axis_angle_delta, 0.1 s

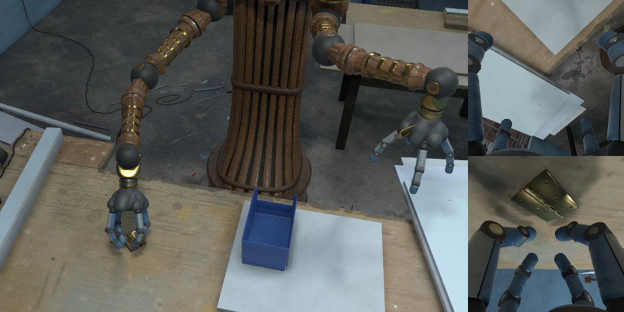R 1055 -295 55, 60 12 -79, 42 80 44, 48, tips 0 -34 179, 33 0 178, 0 34 178, -33 0 179. L 808 548 359, 0 0 -100, 0 -100 0, 195, tips 0 110 179, 110 0 179, 0 -110 179, -110 0 179. Camera 1921 216 1298, -73 -14 -67, -20 98 2

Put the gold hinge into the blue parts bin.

right position: 1.7 0.4 -1.3; rotation: -0.72 -0.31 0.62 0.7; gripper: 4.8; index: 0.0 0.0 0.0; middle: 0.0 0.0 0.0; ring: 0.0 0.0 0.0
left position: 0.0 0.0 0.0; rotation: -0.97 0.23 0.10 0.2
